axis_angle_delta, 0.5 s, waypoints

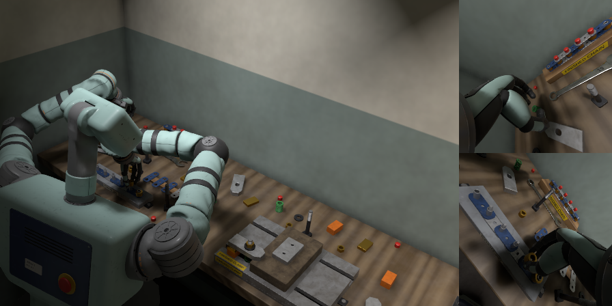R 426 141 51, -17 1 -98, 98 -2 -17, 14, tips 13 25 104, 18 53 105, 3 51 105. L 614 293 128, 0 0 -100, -100 -7 0, 16, tips 14 -20 91, 14 -59 92, 5 -37 63. Base. Camera -497 -643 942, 75 37 -55, 46 -89 4

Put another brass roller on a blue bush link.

right position: -0.3 0.0 -0.2; rotation: -0.04 -0.87 0.48 0.1; gripper: 0.0; thumb: 0.2 0.9 -0.3; index: 0.0 -0.6 -0.2; middle: 0.0 -0.1 0.0
left position: 0.0 0.0 0.1; gripper: 1.5; thumb: 0.0 -0.1 0.0; index: 0.1 0.0 0.0; middle: 0.0 0.0 0.0
base: 0.0 0.0 0.0
